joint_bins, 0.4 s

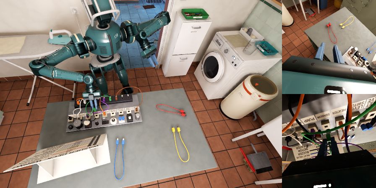R joints 107 64 -111 120 -121 76 -95, 494 -311 123, 52 -21 -83, 39 92 1, 13. L joints 131 42 -106 119 -104 86 91, 491 178 307, 69 18 -70, 27 -96 1, 28. Torso joints 386. Base. Camera 1022 -324 968, -45 35 -82, 53 84 6

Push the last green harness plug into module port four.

123 128 126 121 122 121 125 0 128 128 128 128 128 128 128 65 128 128 128 128
